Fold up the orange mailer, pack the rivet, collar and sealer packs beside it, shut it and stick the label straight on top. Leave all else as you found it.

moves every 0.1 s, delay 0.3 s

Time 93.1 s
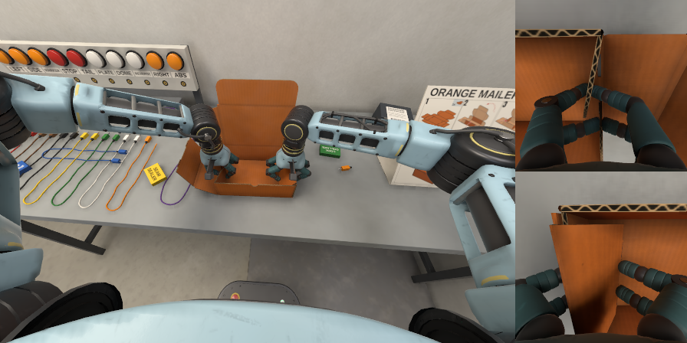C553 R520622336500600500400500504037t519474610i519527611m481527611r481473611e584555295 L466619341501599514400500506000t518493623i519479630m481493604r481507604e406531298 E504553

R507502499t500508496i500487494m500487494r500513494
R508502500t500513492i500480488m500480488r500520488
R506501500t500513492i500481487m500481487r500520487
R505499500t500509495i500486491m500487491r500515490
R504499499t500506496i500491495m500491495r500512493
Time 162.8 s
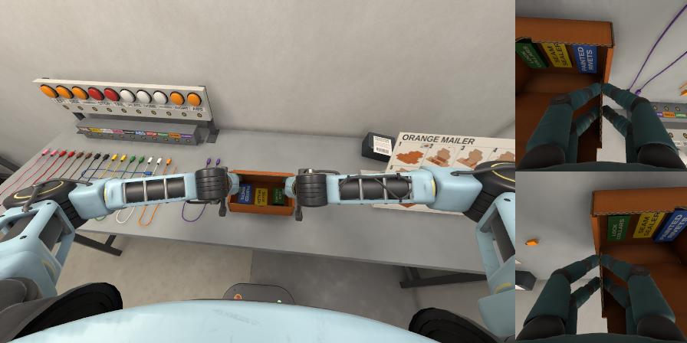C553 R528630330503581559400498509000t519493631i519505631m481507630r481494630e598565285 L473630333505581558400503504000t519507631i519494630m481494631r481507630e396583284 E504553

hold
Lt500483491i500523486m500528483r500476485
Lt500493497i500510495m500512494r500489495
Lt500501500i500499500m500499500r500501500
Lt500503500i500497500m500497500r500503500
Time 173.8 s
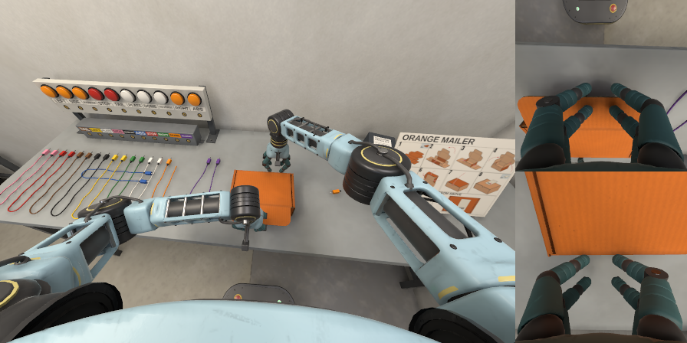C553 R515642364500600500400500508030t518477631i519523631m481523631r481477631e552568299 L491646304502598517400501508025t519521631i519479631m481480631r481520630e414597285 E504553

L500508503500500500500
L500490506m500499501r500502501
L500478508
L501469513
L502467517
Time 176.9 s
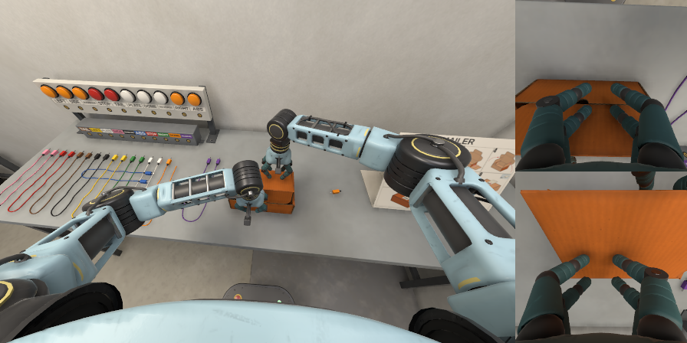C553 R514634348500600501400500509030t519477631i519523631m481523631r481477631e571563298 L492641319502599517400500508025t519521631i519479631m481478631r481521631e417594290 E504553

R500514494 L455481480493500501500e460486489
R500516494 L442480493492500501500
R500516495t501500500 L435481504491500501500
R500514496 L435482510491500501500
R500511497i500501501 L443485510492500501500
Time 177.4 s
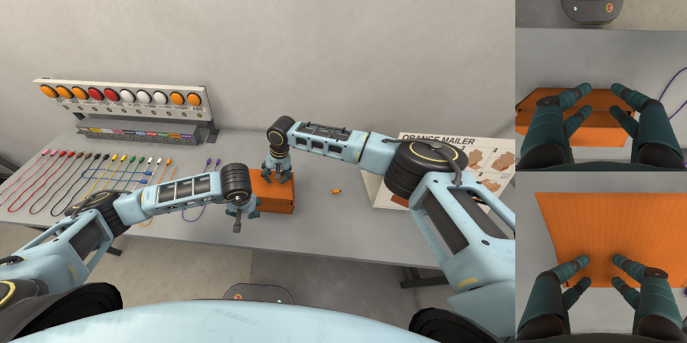C553 R514638346500600500400500509030t518477631i519523631m481523631r481477631e571565298 L481636311502599512400501509025t519521631i519479631m481479631r481520631e404590286 E504553

R500507498 L455488508494500501500
L469492505
Rm500500501 L483495503498500501500
hold
Rm500501501
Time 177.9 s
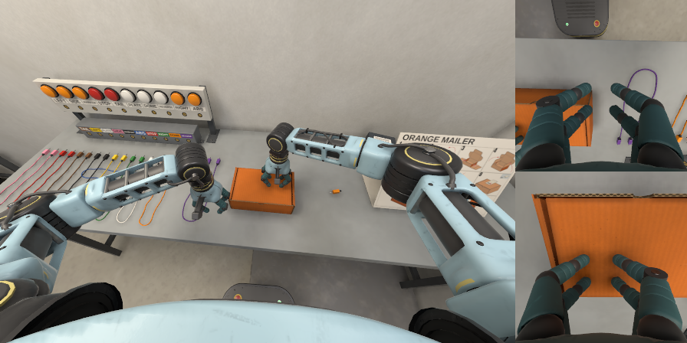C553 R514641346500600501400500509030t519477631i519523631m481523630r481477631e571566298 L458629315501600501400501509025t519521631i519479631m481479631r481520631e390581279 E504553

Ri500501500r500501501
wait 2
Rm500501501r500501501
L501500500
Rm500502502
hold
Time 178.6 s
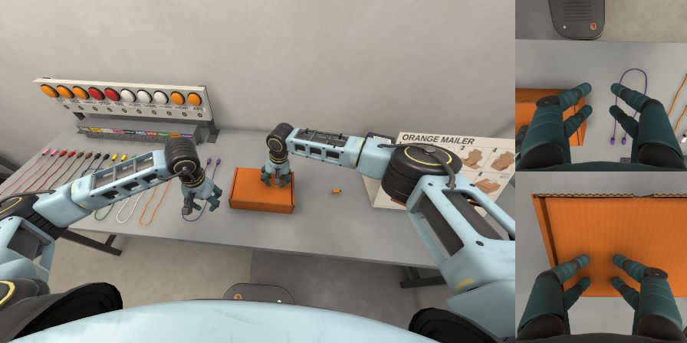C553 R514641346500600501400500509031t519477631i519523631m481522631r481476631e571566299 L455629316501600500400501509025t519521631i519479631m481479631r481520631e389580279 E504553

Rr500502501 L501500500
hold
Ri500499500
hold
R501503498t500505500i500495500m500495500r500507500 L501499501500501500500t500504500i500497500m500497500r500504500
R501493498i500495500 L502498502504506499500
R503480496498498500500t500505500i500495500m500494500 L504496505508512498500t500503500
R510469489499489501500t500505500i500495500m500494499r500506499 L505493507514519497500
R519465479500479500500t500502500i500496499m500495499r500505499e531479494 L507490508518525496500
R527473470500470500500t500507498i500488496m500488496r500513496e538480490 L508489509521530495500
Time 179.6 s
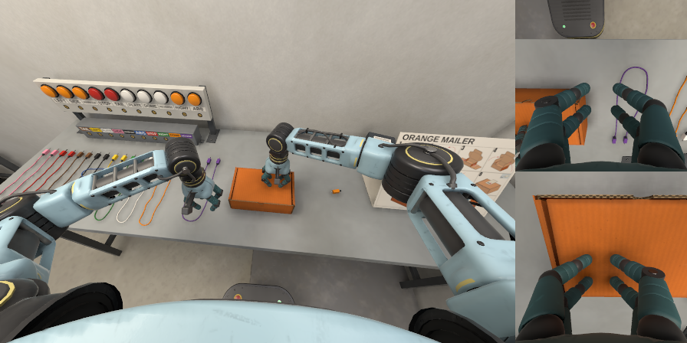C553 R514640345501600500400501508021t519482631i519519631m481518631r481482632e572565298 L456628316502600503401501514031t519524631i519477631m481477631r481524631e388580277 E504553

R533482466499464500500t500503499i500495498m500495498r500505498e542484485 L509488510522532494500
R535489464499461500500t500507498i500490497m500491497r500509497 L508489512523533494500
R536491464499460500500t500498501i500504502m500505502r500494502 L508489513523534494500
R536493463499460499500 L507489513523534494500
R536493462499460499500 L507489513523534494500
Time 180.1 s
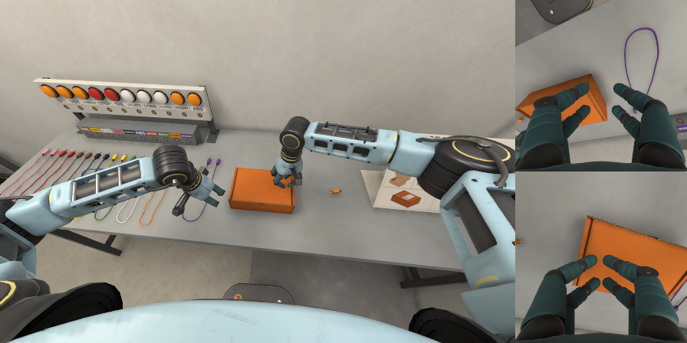C553 R525629333500600501407500464003t519489629i519508628m481508628r481493629e587559294 L459624322517594530417497556032t519524631i519476631m481476631r481524631e382575272 E504553

R535493462499460499500r500497501 L507489512524533494500
R535492462499460500500 L507489513524533493500
R535493463499459500500 L507490514524533493500
R535493463499460500500 L507490514523534493500
R534494465499462499500 L507490514523534494500
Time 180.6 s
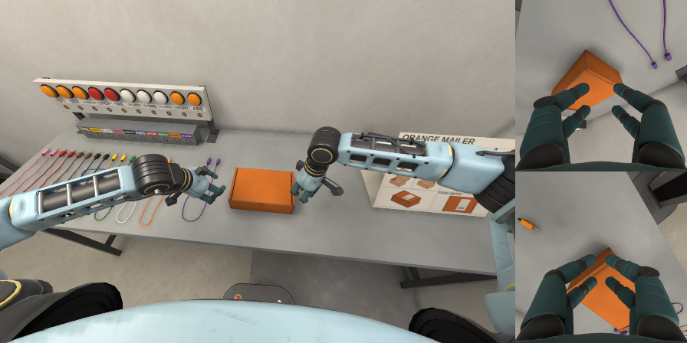C553 R538627320500600501436500424012t519486631i519514631m481514631r481486631e603556282 L463620327540581543447482583032t519524631i519476631m481476631r481524631e376569263 E504553

R531494467499465499500 L506489515523533494500
R525495473500471499500e520492470 L505490516523531494500
R519496479500478500500e514494476 L505490515522529494500e501504503
R511497487499486500500 L504491513519523494500e504506507
R506499493499493500500 L504492509514518495500
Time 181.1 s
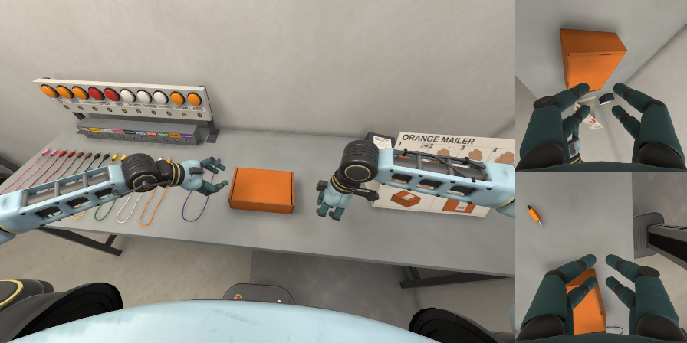C553 R552624306500600501485501401012t519486631i519514631m481514631r481486631e615554268 L466615334569561539490455589032t519524631i519476631m481476631r481524631e374566261 E504553

R502500497 L503495505509511497500
hold
hold
hold
hold
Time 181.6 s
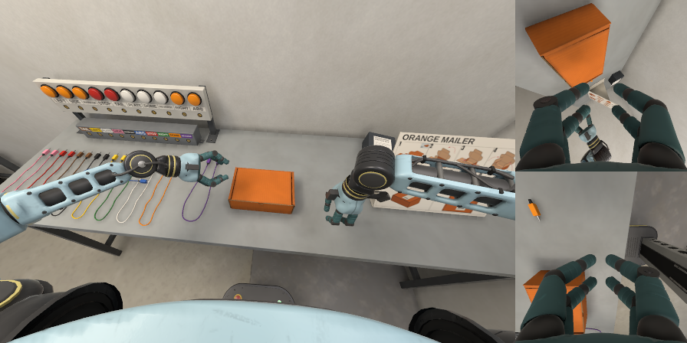C553 R554624304500600500494500400012t519486631i519514631m481514631r481486631e617553264 L468613337579552533505442581032t519524631i519476631m481476631r481524631e375568262 E504553

hold
hold
hold
R500500500 L500500498
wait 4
B503494494
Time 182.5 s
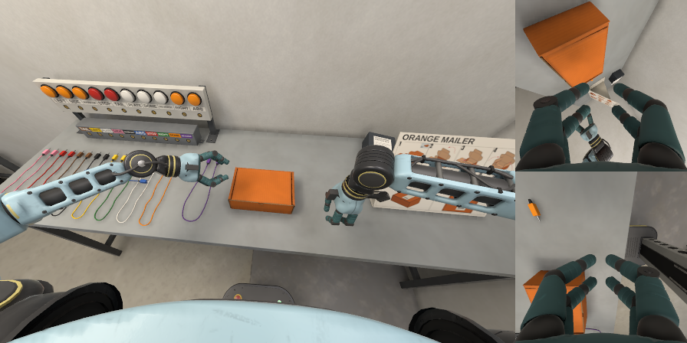C553 R554624304500600500494500400012t519486631i519514631m481514631r481486631e617553264 L468613337579552533505441581032t519524631i519476631m481476631r481524631e375568262 E504553

B509485483
B515474470
L506500502 B521465459
B525456451
B528450444
B529446439
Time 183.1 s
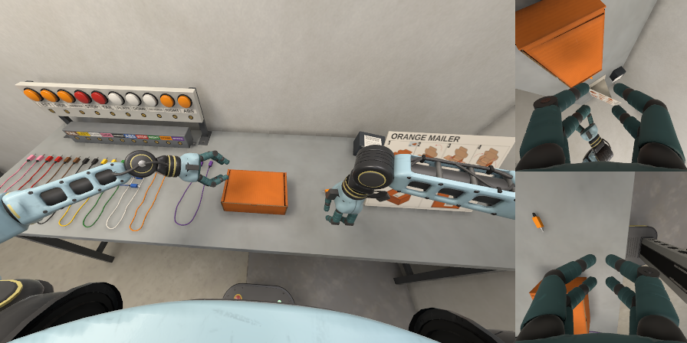C553 R555623305500600500494500400012t519486631i519514631m481514631r481486631e619553264 L469613338579551533505441581032t519524631i519476631m481476631r481524631e377568264 E504553

B530444437
B529445438
B528448441
B526453447
B522460455
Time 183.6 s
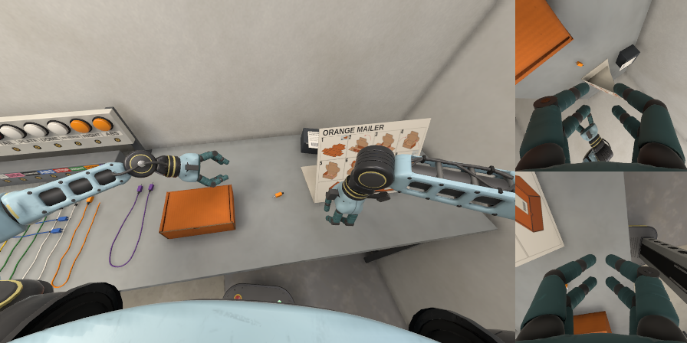C553 R554624304500600500494500400012t519486631i519514631m481514631r481486631e621553262 L468613337579552533505441581032t519524631i519476631m481476631r481524631e379567266 E504553

B518469464
B513479475
B506489488
hold
hold
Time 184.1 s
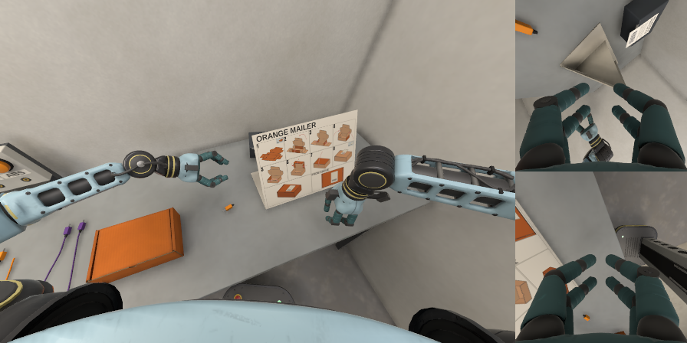C553 R553624304499600500494500400012t519486631i519514631m481514631r481486631e616553263 L467613336579552533505441581032t519524631i519476631m481476631r481524631e374567262 E504553

hold
hold
L503500501
hold
hold
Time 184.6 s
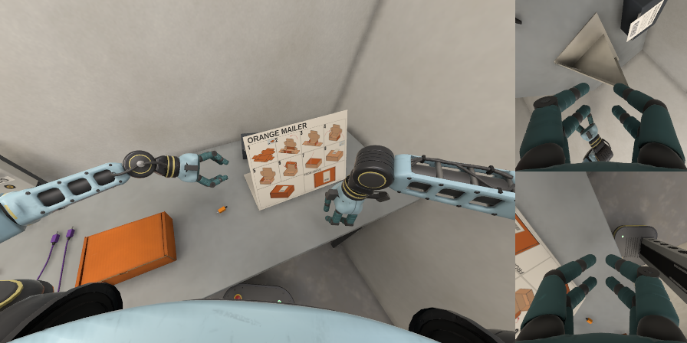C553 R554623304500600500494500400012t519486631i519514631m481514631r481486631e618553264 L468613337579551533505441581032t519524631i519476631m481476631r481524631e376568263 E504553

hold
hold
hold
hold
L501500501
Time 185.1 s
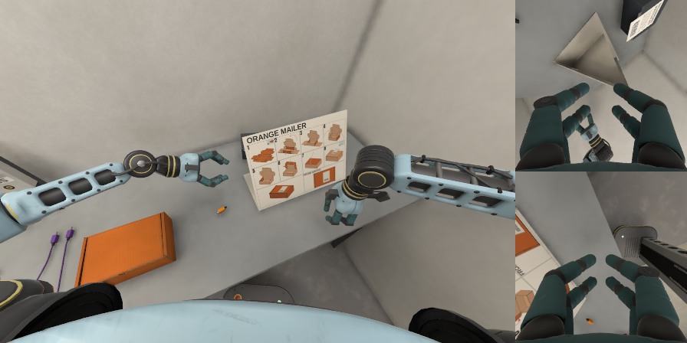C553 R554624304500600500494500400012t519486631i519514631m481514631r481486631e617553264 L468613337579552533505441581032t519524631i519476631m481476631r481524631e375568262 E504553

L502504509502499500500
L503508521503497500500
L504515536505495500500
L506520549507493500500
L507524558509492501500
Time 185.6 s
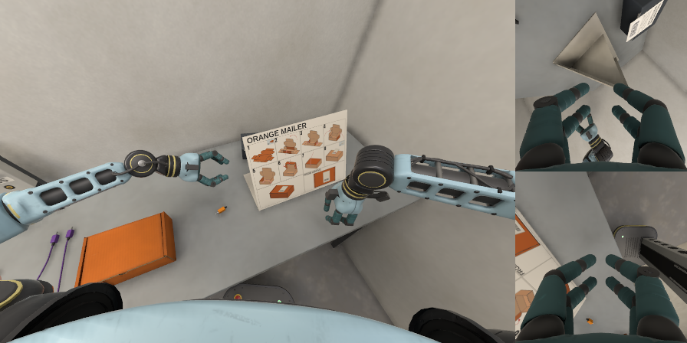C553 R554624304500600500494500400012t519486631i519514631m481514631r481486631e617553264 L468614339579551533505441580032t519524631i519476631m481476631r481524631e376569264 E504553

L509526562509491501500
L515528562509491501500
L522528558509492501500
L531527549508494501500
L536525538507495501500
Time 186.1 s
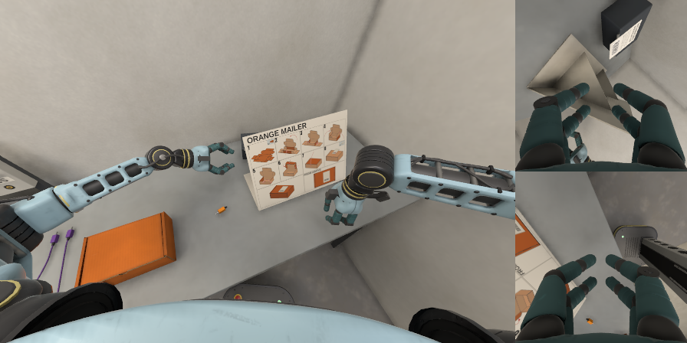C553 R554624304500600500494500400012t519486631i519514631m481514631r481486631e617553264 L471624363575547547497432574032t519524631i519476631m481476631r481524631e387581275 E504553

L535520526505497501500
L529515516
L518509508
L509504503
hold
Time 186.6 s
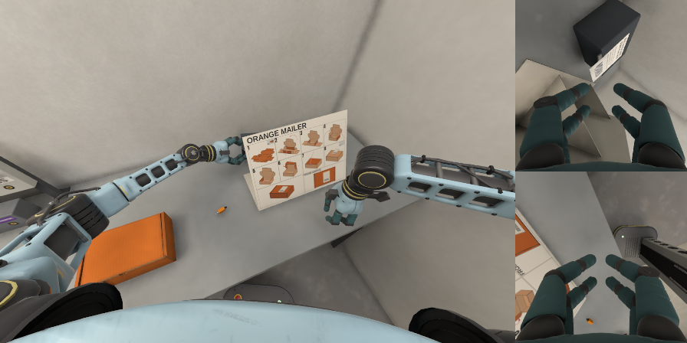C553 R554624304500600500494500400012t519486631i519514631m481514631r481486631e617553264 L484633378572543554494426567032t519524631i519476631m481476631r481524631e404590285 E504553

hold
hold
hold
hold
hold
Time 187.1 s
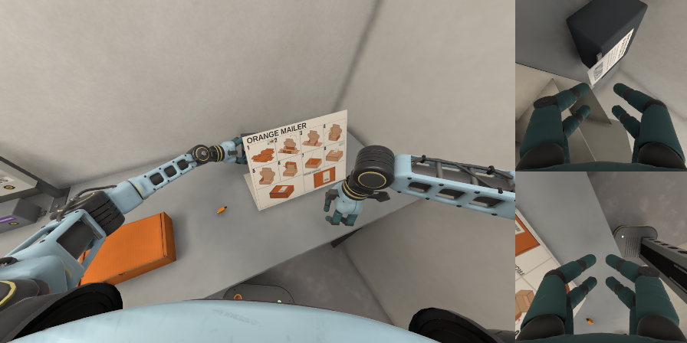C553 R554624304500600500494500400012t519486631i519514631m481514631r481486631e617553264 L486634380572543555493426567032t519524631i519476631m481476631r481524631e407591287 E504553

L499498499
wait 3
L506509501502500500500
L512518504504500500500
L518521508
L520517511503499501500
L520511512
L517506512
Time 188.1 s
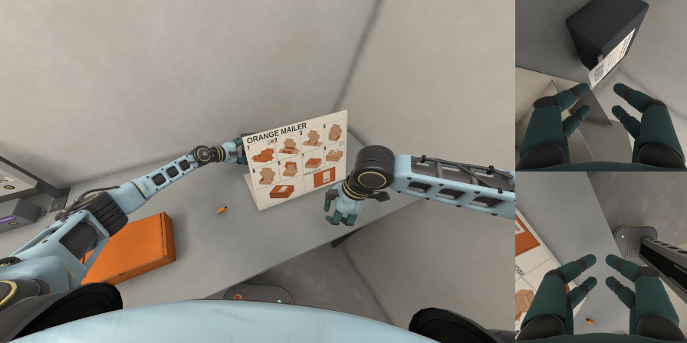C553 R554624304500600500494500400012t519486631i519514631m481514631r481486631e617553264 L489638381572542556494424565032t519524631i519476631m481476631r481524631e412594287 E504553

L511503508
hold
hold
hold
L500498499
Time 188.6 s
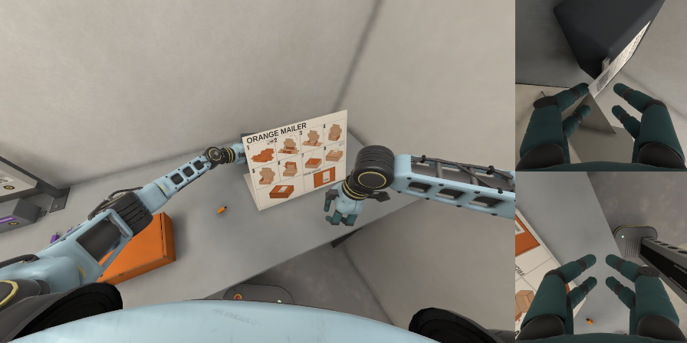C553 R554624304500600500494500400012t519486631i519514631m481514631r481486631e617553264 L495642386571542557494423564032t519524631i519476631m481476631r481524631e421596290 E504553

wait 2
Lt500495500i500505500m500506500r500495500
hold
Lt500495500i500505500m500506500r500495500
Lt500495500i500505500m500506500r500495500
Lt500495500i500505500m500506500r500495500
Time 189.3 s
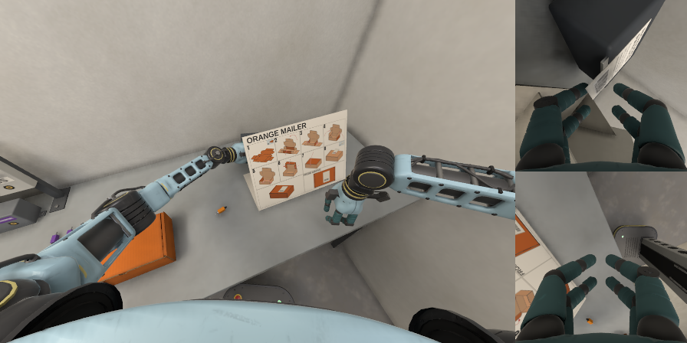C553 R554624304500600500494500400012t519486631i519514631m481514631r481486631e617553264 L495641386571542557494423564027t519522631i519478631m481479631r481522631e421596290 E504553

Lt500495500i500505500m500506500r500495500
Lt500495500i500505500m500506500r500495500
Lt500495500i500505500m500506500r500495500
Lt500495500i500505500m500506500r500495500
Lt500495500i500505500m500506500r500495500
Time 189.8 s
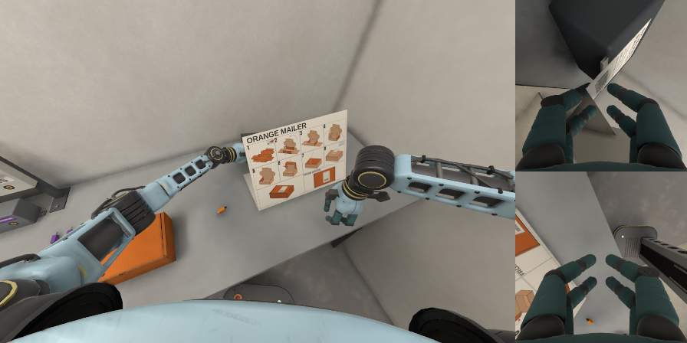C553 R554624304500600500494500400012t519486631i519514631m481514631r481486631e617553264 L495641386571542557494423564012t519514631i519485631m481487631r481515631e421596290 E504553

Lt500495500i500505500r500495500
Lt500495500i500505500r500495500
Lt500498499i500503499m500503499r500497499
Lt500495497i500508496m500509496r500493496
Lt500491495i500513493m500514492r500488493
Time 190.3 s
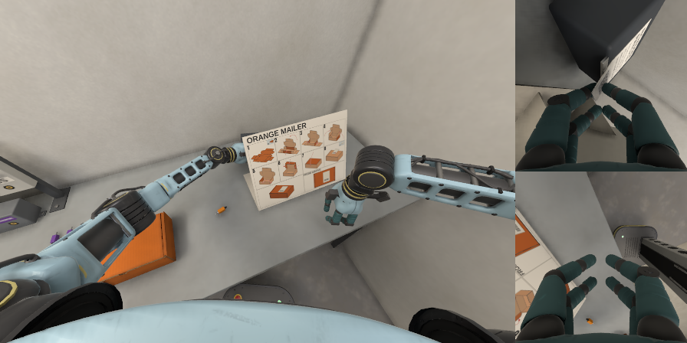C553 R554624304500600500494500400012t519486631i519514631m481514631r481486631e617553264 L495641386571542557494423564001t518508632i519491632m481494632r481509632e421596290 E504553

Lt500490495i500514493m500515492r500486493
L499497498t500490495i500514493m500515492r500485493
L499492497t500489495i500516492m500517491r500484492
L499485497498500499500t500488494i500517491m500518489r500482490
L499478496496500499500
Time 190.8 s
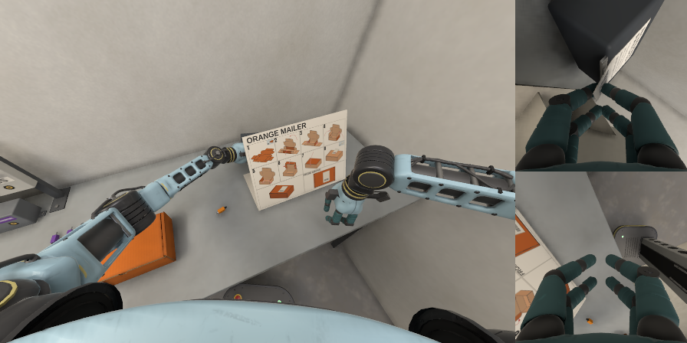C553 R554624304500600500494500400012t519486631i519514631m481514631r481486631e617553264 L495641386571542557494423564000t518507631i519493631m481496631r481507631e421596290 E504553

L499472498494500499500
L498467502492500499500t500492496i500509495m500513493r500488494
L496463507491500499500t500495498i500505498m500508496r500492497
L493460512490500499500
L486458513490500499500
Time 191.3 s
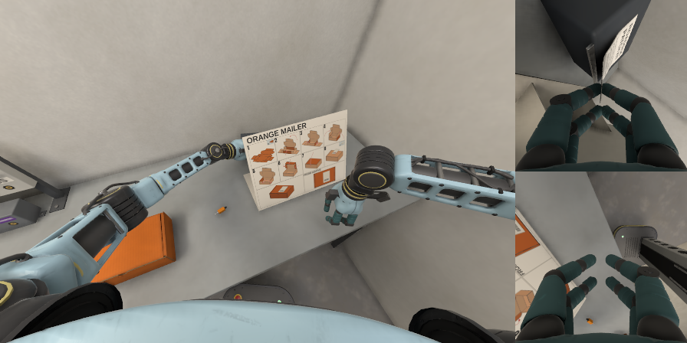C553 R554624304500600500494500400012t519486631i519514631m481514631r481486631e617553264 L496634386571543555493426567000t519506630i519495630m481496631r481507630e416590293 E504553

L476457512490500499500
L460462507491501499500
L444472499493501499500
L436482484495502499500i500507497m500510496r500491496
L439489466497503499500t500493497i500509496m500512495r500489495
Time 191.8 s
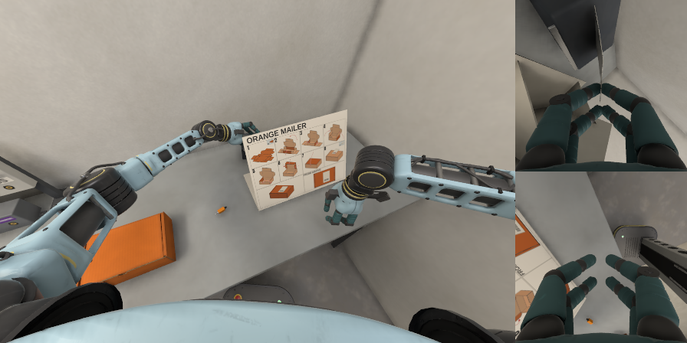C553 R554624304500600500494500400012t519486631i519514631m481514631r481486631e617553263 L490619390572550549492436577000t519506630i519494630m481496631r481508631e412580297 E504553

L452494447498505500500t500492496i500511495m500514493r500487494
L471497432499506500500t500491496i500513494m500515492r500485493
L487499423499507500500t500490495i500515492m500517490r500483491
L498501418500508500500t500489494i500516491m500518489r500481490
L503501419500509500500
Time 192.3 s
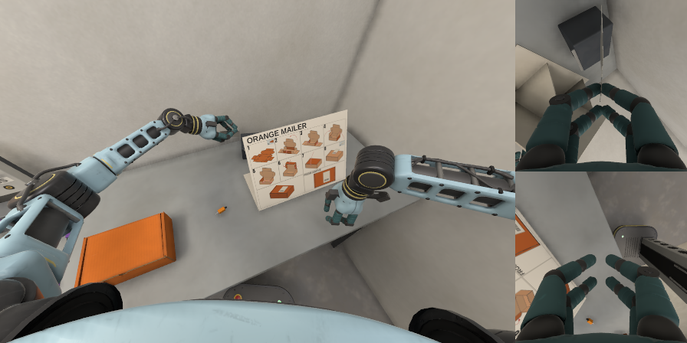C553 R554624304500600500494500400012t519486631i519514631m481514631r481486631e617553263 L468612380573552544494441580000t519506630i519494630m481496631r481508631e392577284 E504553

L505502422499509499500
L505501433499508499500
L504501446499506499500
L503500463
L502500479
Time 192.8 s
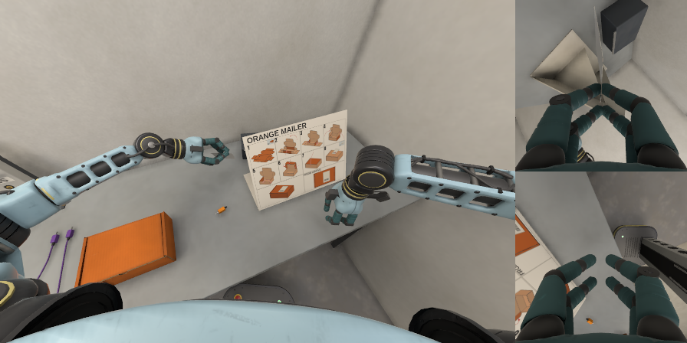C553 R554624304500600500494500400012t519486631i519514631m481514631r481486631e617553264 L467612346578552536502441581000t519505630i519494630m481497631r481507631e378571267 E504553

hold
L501500496t500493497i500510495m500513493r500487494
L500500498500501500500t500496499i500505498m500508496r500492497
hold
Lr500492496
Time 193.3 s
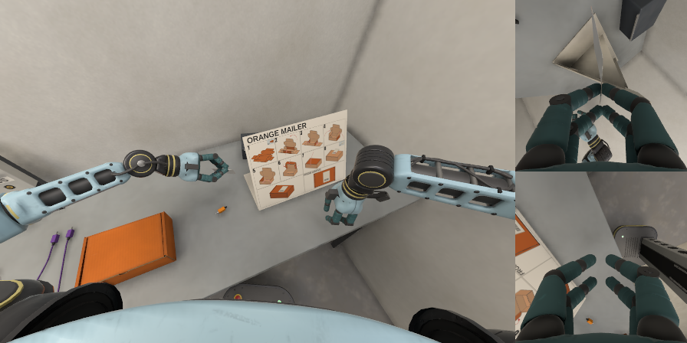C553 R554624304500600500494500400012t519486631i519514631m481514631r481486631e617553264 L467613337579552533504441581000t519505630i519494630m481497631r481507631e375568262 E504553

hold
hold
B497506506
B492516516
B486526527
